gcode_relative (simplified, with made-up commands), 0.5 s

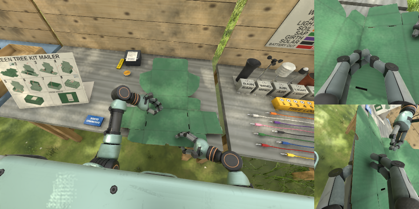R 333 -76 46, 42 80 -43, 71 2 71, 16, tips 0 -17 146, 12 17 147, -12 15 147. L 490 39 68, 17 -74 -65, -98 -17 -6, 0, tips 0 4 144, 12 -1 145, -12 -1 146. Base. Head 7 56. Camera 122 8 660, 55 7 -83, 12 -99 0

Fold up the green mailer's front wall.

T1 G91 G1 X0.5 Y0.3 Z0.6 A-0.1 B0.3 C0.1 S7.7
T1 M100 (thumb) 0.0 0.8 0.1
T1 M100 (index) 0.0 -7.1 0.1
T1 M100 (middle) 0.0 -0.4 0.0
T2 G91 G1 X-4.7 Y-7.0 Z-25.7 A0.9 B-2.5 C-0.4 S0.1
T2 M100 (thumb) 0.0 9.1 3.8
T2 M100 (index) 0.0 -7.3 2.5
T2 M100 (middle) 0.0 -7.3 2.5
